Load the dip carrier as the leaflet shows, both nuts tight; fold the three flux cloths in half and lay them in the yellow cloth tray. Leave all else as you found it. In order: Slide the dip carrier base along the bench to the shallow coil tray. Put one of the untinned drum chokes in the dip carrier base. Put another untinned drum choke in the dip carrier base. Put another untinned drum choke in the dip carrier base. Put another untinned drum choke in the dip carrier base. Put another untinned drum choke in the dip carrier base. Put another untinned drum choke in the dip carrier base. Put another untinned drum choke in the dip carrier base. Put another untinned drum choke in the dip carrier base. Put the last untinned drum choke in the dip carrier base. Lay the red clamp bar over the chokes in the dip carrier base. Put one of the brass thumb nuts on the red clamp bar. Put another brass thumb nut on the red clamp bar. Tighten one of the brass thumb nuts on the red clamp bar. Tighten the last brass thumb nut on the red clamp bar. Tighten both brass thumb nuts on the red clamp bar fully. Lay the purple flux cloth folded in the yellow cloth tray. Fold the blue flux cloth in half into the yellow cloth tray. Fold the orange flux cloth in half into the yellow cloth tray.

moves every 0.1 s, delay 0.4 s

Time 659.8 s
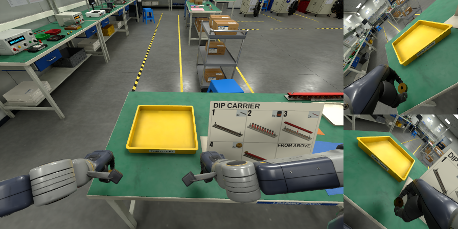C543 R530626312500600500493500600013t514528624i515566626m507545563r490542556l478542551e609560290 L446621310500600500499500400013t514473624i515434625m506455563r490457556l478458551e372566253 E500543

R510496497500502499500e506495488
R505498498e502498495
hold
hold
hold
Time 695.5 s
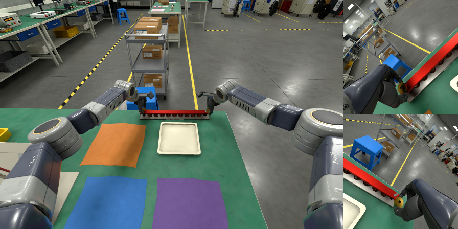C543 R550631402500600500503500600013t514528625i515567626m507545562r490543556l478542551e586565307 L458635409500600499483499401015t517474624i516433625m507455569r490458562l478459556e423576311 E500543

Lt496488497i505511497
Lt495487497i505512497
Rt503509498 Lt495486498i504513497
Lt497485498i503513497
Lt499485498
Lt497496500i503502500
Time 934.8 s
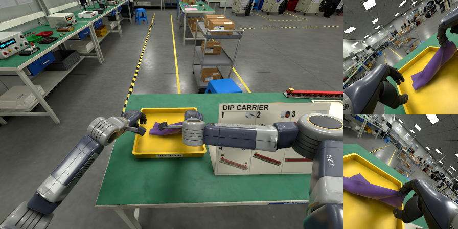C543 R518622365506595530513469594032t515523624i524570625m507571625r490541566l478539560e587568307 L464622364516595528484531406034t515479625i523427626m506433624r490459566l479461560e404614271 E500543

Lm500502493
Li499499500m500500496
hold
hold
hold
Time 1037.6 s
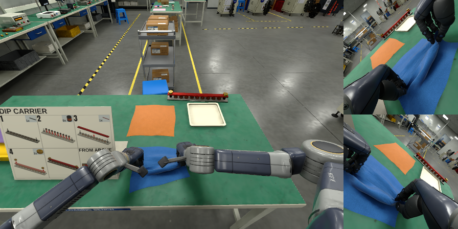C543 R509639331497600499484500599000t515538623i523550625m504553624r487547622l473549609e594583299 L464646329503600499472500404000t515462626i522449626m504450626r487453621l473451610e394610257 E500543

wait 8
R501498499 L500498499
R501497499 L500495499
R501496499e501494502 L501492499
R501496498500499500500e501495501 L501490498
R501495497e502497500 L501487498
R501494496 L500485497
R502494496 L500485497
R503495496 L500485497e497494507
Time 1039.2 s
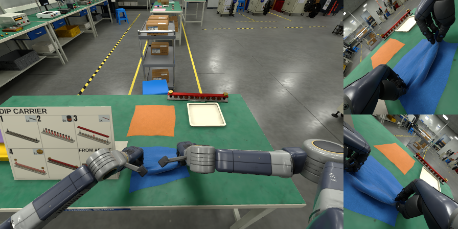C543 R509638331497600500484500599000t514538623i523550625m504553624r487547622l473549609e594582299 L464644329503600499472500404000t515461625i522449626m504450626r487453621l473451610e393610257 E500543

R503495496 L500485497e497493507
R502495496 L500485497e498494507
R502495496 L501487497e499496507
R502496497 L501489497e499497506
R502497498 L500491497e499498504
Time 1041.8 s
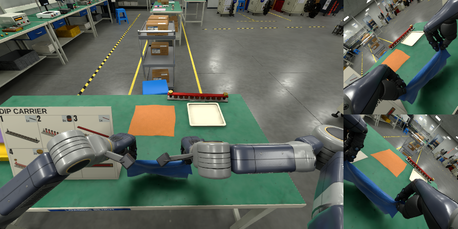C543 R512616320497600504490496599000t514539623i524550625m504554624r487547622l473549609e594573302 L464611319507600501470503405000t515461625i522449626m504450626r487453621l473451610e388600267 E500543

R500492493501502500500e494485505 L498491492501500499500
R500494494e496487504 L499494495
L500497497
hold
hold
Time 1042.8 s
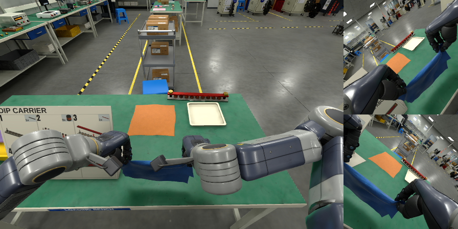C543 R511605313497600507496493600000t514539623i524550625m504553624r487547622l473549609e588563307 L463601312511599504470507405000t515460625i522448626m504450626r487453621l473451610e386595269 E500543

hold
hold
hold
hold
hold
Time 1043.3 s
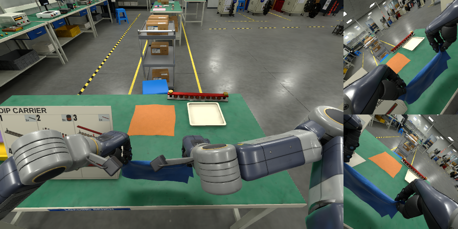C543 R511605313497600507496493600000t514539623i524550625m504553624r487547622l473549609e588563307 L463601312511599504470507405000t515460625i522448626m504450626r487453621l473451610e386595269 E500543

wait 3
R501503500 L500500501
R502506501500500501500 L501500503
R502510502499500502500 L502501504
R503513503499500502500 L503502505
R503516504499500503500 L504502507
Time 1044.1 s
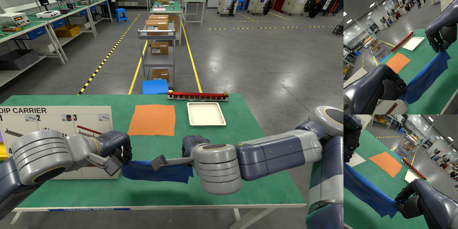C543 R511605313497600507495493600000t514539623i524550625m504553624r487547622l473549609e588563307 L463601312511599504470507405000t515460625i522448626m504450626r487453621l473451610e386595269 E500543

R503518505499500504500 L505502509
R503519506499500504500e517510487 L505503510
R503519508499500505500 L505503510
R502518510499500505500 L504503510
R502517512498500504500 L504503510
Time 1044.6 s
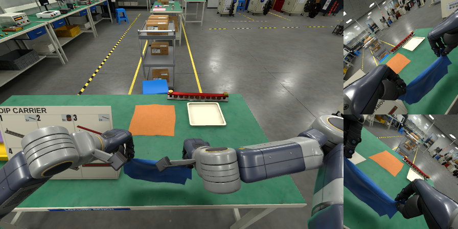C543 R512612315493600505496494600000t514539623i524550625m504553624r487547622l473549609e592567304 L465601315510599504470507405000t515460625i522448626m504450626r487453621l473451610e387595271 E500543

R501516514498499504500 L504503510
R501516514499499505500 L505503509
R501516513499500505500e510508488 L504503509
R501515513499500505500 L504502509
R500515514499500504500 L505503509
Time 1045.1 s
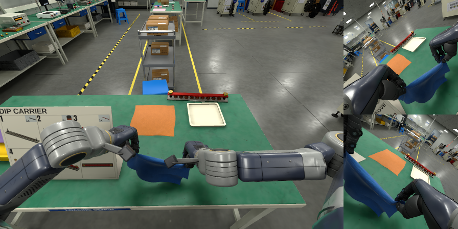C543 R512622321485599503496497600000t514539623i524550625m504553624r487547622l473549609e599574298 L467604321510599504470507405000t515460625i522448626m504450626r487453621l473451610e389596274 E500543

R500515515499500504500 L505504509
R500516515499500504500 L504504509
R500515515500500504500 L504504509
R500513513500500503500 L504503508
R500511510500500502500e500503499 L504502506
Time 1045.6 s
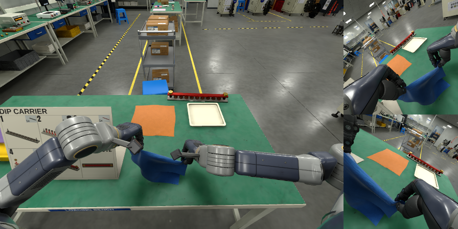C543 R512630328476597500496499600000t514539623i524550625m504553624r487547622l473549609e603579292 L470606326510599504470507405000t515460625i522448626m504450626r487453621l473451610e391596278 E500543

R500508507500500502500 L502502504
R500506506 L501501503
hold
hold
R501501500500499500500
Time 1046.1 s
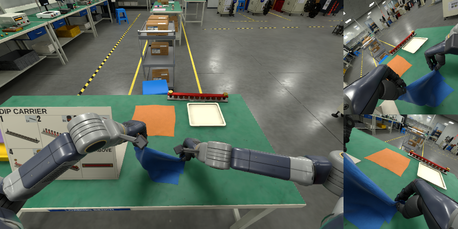C543 R511637335471596499496500600000t514539623i524550625m504553624r487547622l473549609e604583290 L472608330510599504470507405000t515460625i522448626m504450626r487453621l473451610e393597280 E500543

hold
hold
hold
R501501499
hold
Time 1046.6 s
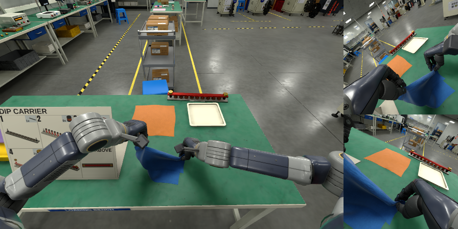C543 R511637337470595498495500600000t514539623i524550625m504553624r487547622l473549609e604583290 L472608331510599504470507405000t515460625i522448626m504450626r487453621l473451610e394597280 E500543

hold
Rt503508498i497494498m501502500r499505501l499505501
Rt502494501i498508501m500511501r499517502l497515501
Rt502483502i499521501m500519501r500524500l499521501
Rt502480501i499518499r500517499l500519500
Ri499518498m500511500r501508498l501511499
Rt500494500r501506499l502507499
Rl501505499
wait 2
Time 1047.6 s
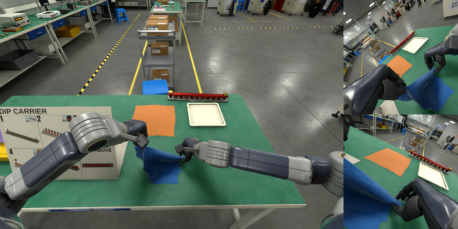C543 R511638337470595498495500600027t515526625i522564627m504570626r487568622l471569611e604583289 L472608331510599504470507405000t515460625i522448626m504450626r487453621l473451610e394597280 E500543

hold
hold
L500500499
hold
hold
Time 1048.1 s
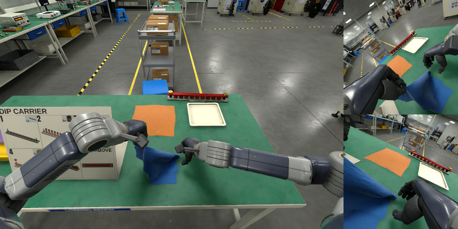C543 R511638337470595498495500600040t515519625i521574625m504574625r488574621l472576609e604583289 L472608331510599504470507405000t515460625i522448626m504450626r487453621l473451610e394597280 E500543

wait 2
R501498499
R502496499
R503493499
R504492499
R504491499
R505490499
R504491499
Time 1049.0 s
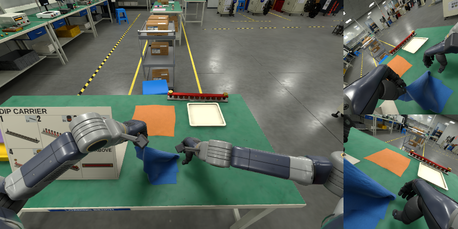C543 R511637336470595498495500600040t515519625i521574625m504574625r488574621l472577609e604583289 L472608331510599504470507405000t515460625i522448626m504450626r487453621l473451610e394597280 E500543

R503492499
R503494499
R502496499
R501498499
hold
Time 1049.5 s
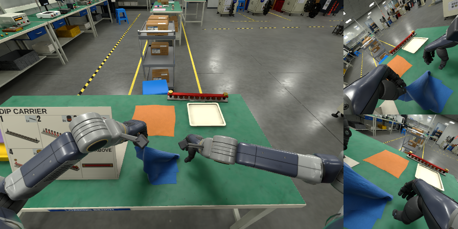C543 R514632336470595498495500600040t515519625i521574625m504574625r488574621l472577609e606580288 L472608331510599504470507405000t515460625i522448626m504450626r487453621l473451610e394597280 E500543

R500499499
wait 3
R499500498500500499500
R498501496500500498500
R497502493500499496500e495495508
R497504491500499494500
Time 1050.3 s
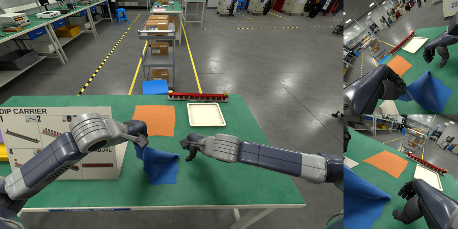C543 R514631336470595498495500600040t515519625i521574625m504574625r488574621l472577609e607579288 L472608331510599504470507405000t515460625i522448626m504450626r487453621l473451610e394597280 E500543

R496505489500498493500
R495505488499498492500
R495505488499498492500
R495505487499498492500
R495506487499498491500
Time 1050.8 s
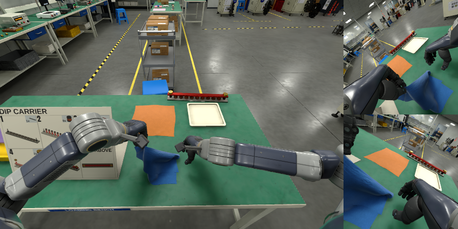C543 R513632333477597498494501600040t515519625i521574625m504574625r488574621l472577609e605578291 L472608331510599504470507405000t515460625i522448626m504450626r487453621l473451610e394597280 E500543

R495506487500498491500
R495506488500498492500e482496515
R494507488499498492500
R493509490499497491500
R492512492500497492500
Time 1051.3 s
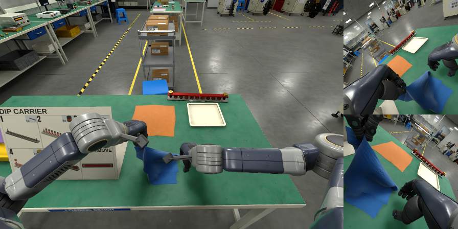C543 R511636327493600495490504599040t515519625i521574625m504574625r488574621l472577609e597577298 L472608331510599504470507405000t515460625i522448626m504450626r487453621l473451610e394597280 E500543

R493513494500498494500
R495511495500499496500
R498509497
R500508499500500499500
hold
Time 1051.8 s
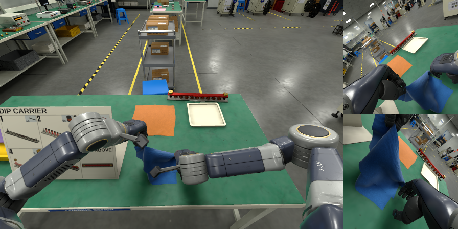C543 R508641322508600495487506599040t515519625i521574625m504574625r488574621l472577609e586576306 L472608331510599504470507405000t515460625i522448626m504450626r487453621l473451610e394597280 E500543

R500501499
hold
hold
hold
R500500499
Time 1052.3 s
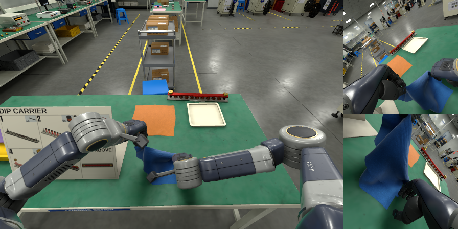C543 R507645321511599495486507599040t515519625i521574625m504574625r488574621l472577609e582579307 L472608331510599504470507405000t515460625i522448626m504450626r487453621l473451610e394597280 E500543

hold
R500501499
hold
R501500499
R501500499
R501501499
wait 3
R500501497
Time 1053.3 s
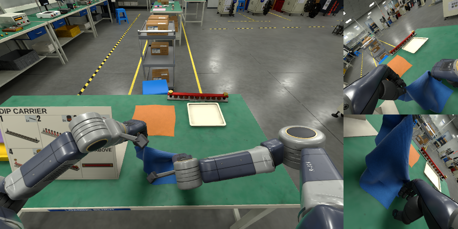C543 R507645321511599495486507599040t515519625i521574625m504574625r488574621l472577609e582579307 L472608331510599504470507405000t515460625i522448626m504450626r487453621l473451610e394597280 E500543

R500501496
R500501494i501499500
R500501494
R499501494i501497500
R499501494i500496500
R499501493
R499501493i500496500
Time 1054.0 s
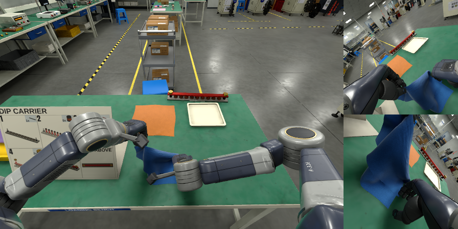C543 R507646320511599495486506599041t515519625i521576625m504574625r488574621l472577609e582580307 L472608331510599504470507405000t515460625i522448626m504450626r487453621l473451610e394597280 E500543

R499502494i500496500
R499502494
R499501493
R499501493
R500502493i501496499
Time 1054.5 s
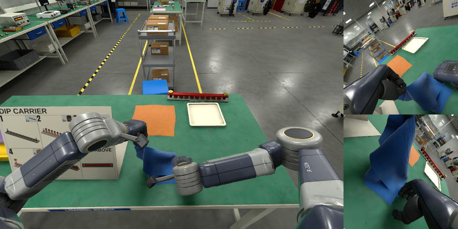C543 R507645318511599495487506599040t515519625i521575626m504574625r488574621l472577609e581580307 L472608331510599504470507405000t515460625i522448626m504450626r487453621l473451610e394597280 E500543

R500502494
R500501495
hold
hold
hold
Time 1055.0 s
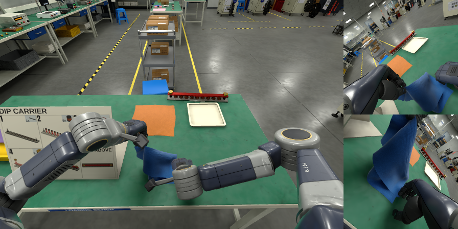C543 R507646316511599496486506599040t515519625i521574626m504574625r488574621l472577609e581581307 L472608331510599504470507405000t515460625i522448626m504450626r487453621l473451610e394597280 E500543

hold
Ri500499500
R499501497
R499501496
R499501494i500499501
R499501494
R499502493
R499502493
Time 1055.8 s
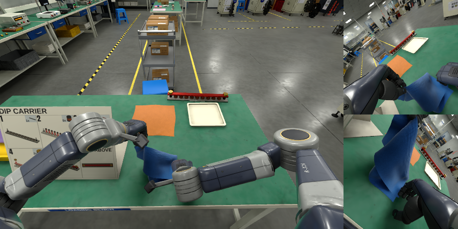C543 R506646315511599495487506599039t515519625i521573625m504574625r488574621l472577609e580581307 L472608331510599504470507405000t515460625i522448626m504450626r487453621l473451610e394597280 E500543

R499502493i500496499
R499502493
R499502493
R499501493i501497499
R499501493
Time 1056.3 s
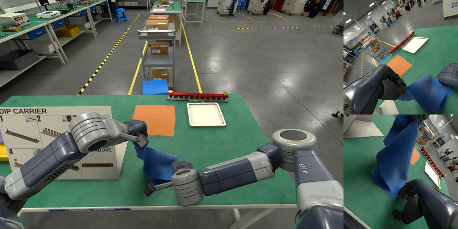C543 R506645313511599496487506599041t515519625i521576626m504574625r488574621l472577609e580582307 L472608331510599504470507405000t515460625i522448626m504450626r487453621l473451610e394597280 E500543

R499501494
R500501495
R500501497
hold
Ri500500501
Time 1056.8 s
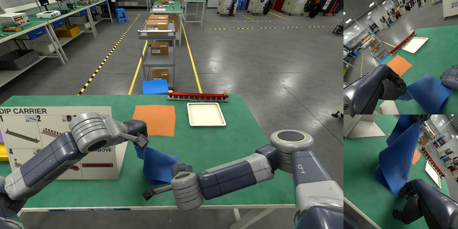C543 R506646310511599495486506599039t515519625i521572625m504574625r488574621l472577609e579583307 L472608331510599504470507405000t515460625i522448626m504450626r487453621l473451610e394597280 E500543

hold
Ri500501501
hold
Ri501502500
hold
hold
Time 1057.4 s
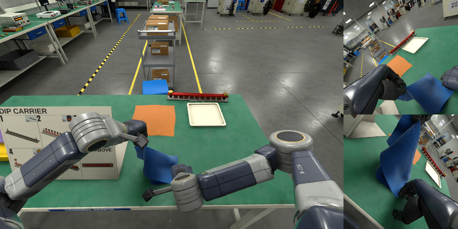C543 R506646310511599495486506599039t515519625i521572625m504574625r488574621l472577609e578584307 L472608331510599504470507405000t515460625i522448626m504450626r487453621l473451610e394597280 E500543

Ri500502501
Ri500503501
hold
hold
R501499499
R501496500i500503500
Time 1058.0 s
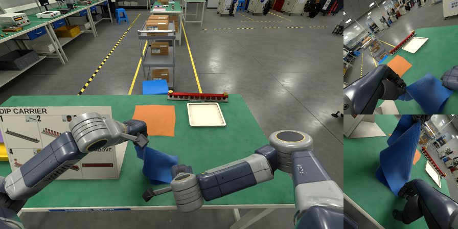C543 R506646310511599495486506599039t515519625i521573625m504574625r488574621l472577609e578584307 L472608331510599504470507405000t515460625i522448626m504450626r487453621l473451610e394597280 E500543

R500492502
R500488503500499501500i500500499
R502487508500500504500i500499500
R503488514500501506500
R504488518500501507500i500499500e519489493
R504488519500501507500e519490492
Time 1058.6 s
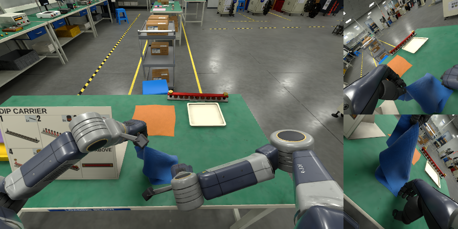C543 R506644310511599495486507599041t515519625i521576626m504574625r488574621l472577609e579583307 L472608331510599504470507405000t515460625i522448626m504450626r487453621l473451610e394597280 E500543

R503488519501501507500
R503488518501502507500
R502489518501502507500
R499492519501502507500
R497494517501502507500
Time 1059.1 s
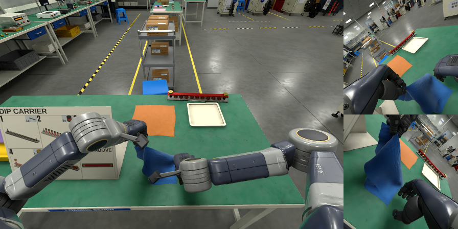C543 R507637318501600495487506599040t515519625i521574625m504574625r488574621l472577609e588579304 L472608331510599504470507405000t515460625i522448626m504450626r487453621l473451610e394597280 E500543

R497496514502502506500e505501496
R498497510502502504500
R499497508501502503500
R500498504
hold
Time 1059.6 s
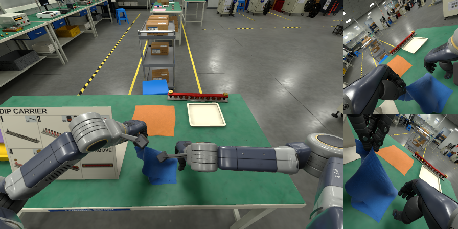C543 R506632329488599496490502599040t515519625i521574625m504574625r488574621l472577609e594579300 L472608331510599504470507405000t515460625i522448626m504450626r487453621l473451610e394597280 E500543

hold
R499500501500499500500
R498501503501498500500
R497502506501497500500
R497504508501497500500
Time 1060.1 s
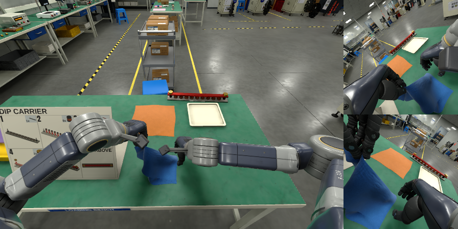C543 R506632333483599498492501600040t515519625i521574625m504574625r488574621l472577609e595579299 L472608331510599504470507405000t515460625i522448626m504450626r487453621l473451610e394597280 E500543

R495505510502496500500
R494505511502495500500
R494505512502494500500
R495506512502494500500e498497503
R494509508
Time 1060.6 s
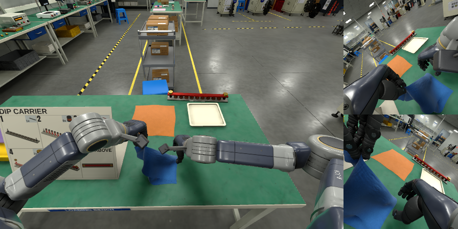C543 R504633336483599499487499599040t515519625i521574625m504574625r488574621l472577609e595579299 L472608331510599504470507405000t515460625i522448626m504450626r487453621l473451610e394597280 E500543

R493512504501499500500
R493513501
R493514500
R495513499
R497511499
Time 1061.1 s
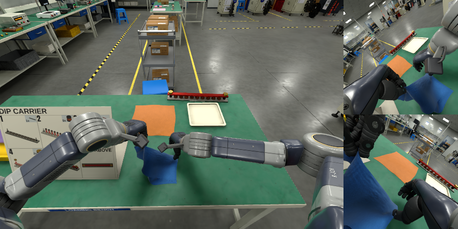C543 R500637342484599500479497598040t515519625i521574625m504574625r488574621l472577609e593579301 L472608331510599504470507405000t515460625i522448626m504450626r487453621l473451610e394597280 E500543

R498508499
R500505499e498500501
R500502499
hold
hold
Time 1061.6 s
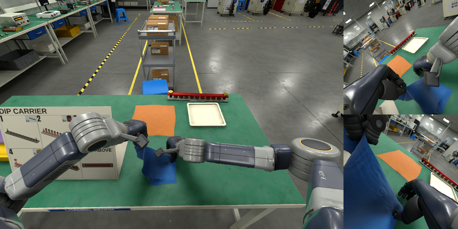C543 R498644342484599500478496598040t515519625i521574625m504574625r488574621l472577609e589584301 L472608331510599504470507405000t515460625i522448626m504450626r487453621l473451610e394597280 E500543

R501500499
hold
hold
hold
Rt499500500
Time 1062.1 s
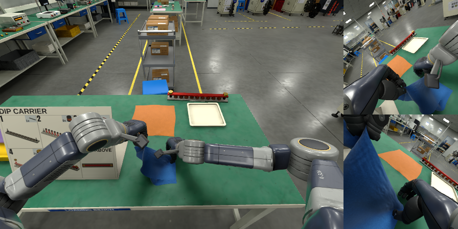C543 R497645342484599500479496598040t515519625i521574625m504574625r488574621l472577609e589585301 L472608331510599504470507405000t515460625i522448626m504450626r487453621l473451610e394597280 E500543

hold
hold
hold
hold
hold
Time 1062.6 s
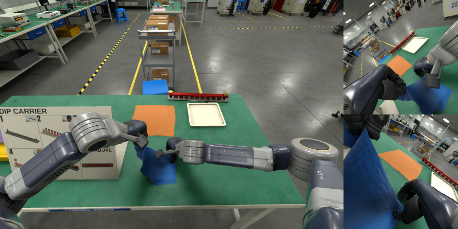C543 R498645342484599500479496598040t515520625i521574625m504574625r488574621l472577609e589585301 L472608331510599504470507405000t515460625i522448626m504450626r487453621l473451610e394597280 E500543

hold
R501499498t500505500i500495500m500495500r500496500l500496500
R501500496
R501500495t500505500m500495500r500496500l500495500
R501500495t500505500i500495500m500495500r500496500l500495500
R501500495t500505500m500495500r500496500l500495500
R501500495t500504500i500496500m500495500r500496500l501495500
R501500495t500505500i500495500m500495500r500496500l501494500
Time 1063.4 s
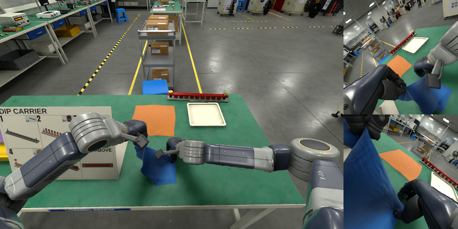C543 R498645342484599500479496598033t515523625i521570625m504571625r488571621l472574609e589585301 L472608331510599504470507405000t515460625i522448626m504450626r487453621l473451610e394597280 E500543

R501500495t500504500m500495500r500496500l500494500
R501500496t500504500i500495500m500494500r500496500l500495500
R501500496t500504500i500495500m500494500r500496500l500495500
R501500495t500504500i500495500m500494500r500496500l500494500
R501500495t500504500i500495500m500494500r500496500l500494500
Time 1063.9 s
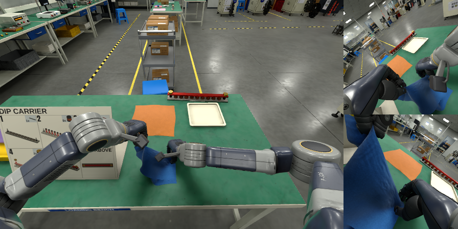C543 R498646340484599500479496598019t515530624i521564625m504564626r488566621l473566609e590586300 L472608331510599504470507405000t515460625i522448626m504450626r487453621l473451610e394597280 E500543

R501500495t499504500i500495500m500494499r500496500l500494500
R501500495t499504500i500495500m500493499r500496500l500494500
Rt499505500i500494500m500494500r500496500l500494500
Rt500506500i500493499m500494500r500496500
Rt500508499i500492498r500496500
